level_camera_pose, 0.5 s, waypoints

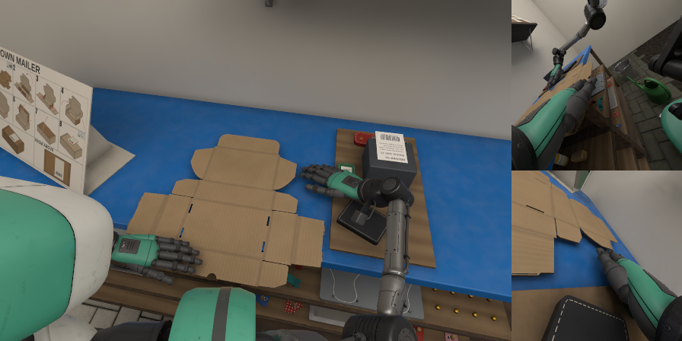R 199 745 554, -18 97 19, -67 -26 70, 30, tips 55 104 74, 27 143 97, 4 153 101, -17 145 98, -39 121 87. L -227 758 345, 29 96 -1, -96 29 3, 30, tips 55 -104 74, 27 -143 96, 5 -154 101, -17 -145 97, -39 -121 88. Base. Camera 1513, 0 74 67, 100 0 0
R550686388482597519433474570030t500500500i500500500m500500500r500500500l500500500 L443689336529596499404529503030t500500500i500500500m500500500r500500500l500500500 B500500500

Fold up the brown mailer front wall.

R539686394481597517427474563029l500501498 L443691336529596499404529503029i501500500m500501501r500501501l499497496
